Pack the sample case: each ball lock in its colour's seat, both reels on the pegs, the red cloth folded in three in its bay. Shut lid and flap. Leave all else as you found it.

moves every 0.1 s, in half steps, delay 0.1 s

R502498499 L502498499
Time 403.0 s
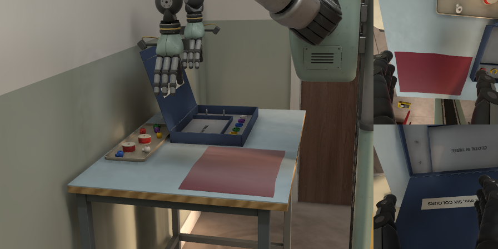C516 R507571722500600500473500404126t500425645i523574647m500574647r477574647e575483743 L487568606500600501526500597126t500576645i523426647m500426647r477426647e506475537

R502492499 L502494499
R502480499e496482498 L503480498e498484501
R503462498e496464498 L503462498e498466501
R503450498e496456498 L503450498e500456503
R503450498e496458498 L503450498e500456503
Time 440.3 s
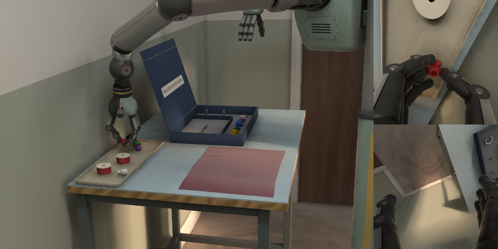C516 R569555782500600500442500419126t500425645i523574647m500574647r477574647e641467778 L446615634495599509400495501015t500515644i523490645m500482647r477491645e495510580

L612464524500446500500
L627486531500438500500
L632496532500434497500
L631496533500434497500e493504520
L632498532499432498500
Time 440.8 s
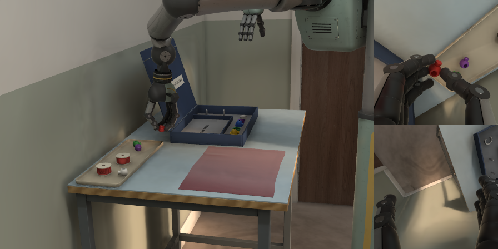C516 R569555782500600500442500419126t500425645i523574647m500574647r477574647e641467778 L478609641491599505414495449015t500515644i523490645m500482647r477491645e498508571

L630498531499432498500
L632498532499432498500
L630496531500434500500e479510593
L628496533500436500500e479488617
L620498529499436498500e486472634
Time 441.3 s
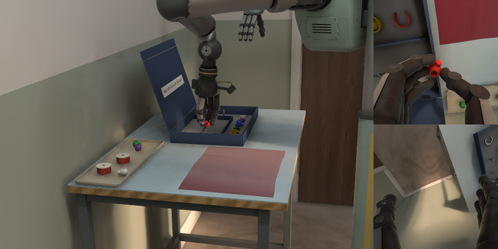C516 R569555782500600500442500419126t500425645i523574647m500574647r477574647e641467778 L513608651489599499460495409015t500515644i523490645m500482647r477491645e493511588

L599512524499446498500e495476625
L572530514500460500500t500493498m500513496e503504592
L540540508502476499500e507524550
L517546500e506536518
L505530496e504520505
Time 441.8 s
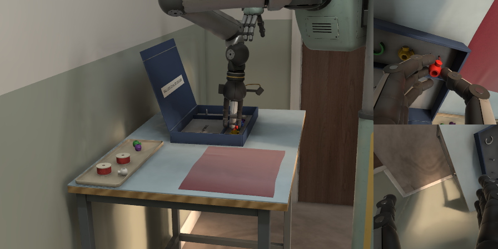C516 R569556782500600499442500419126t500425645i523574647m500574647r477574647e641467778 L533615656491599495496495400015t500516644i523490645m500482647r477491645e492509616

L500512497e502508499
hold
L502498499
hold
hold
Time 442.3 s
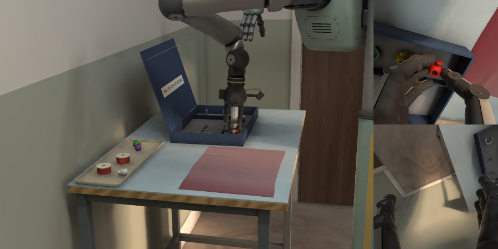C516 R569555782500600500442500419126t500425645i523574647m500574647r477574647e641467778 L534618656491600495496495400015t500516644i523490645m500483647r477491645e493512617

hold
L499498496
hold
hold
hold
L496502501500526500500
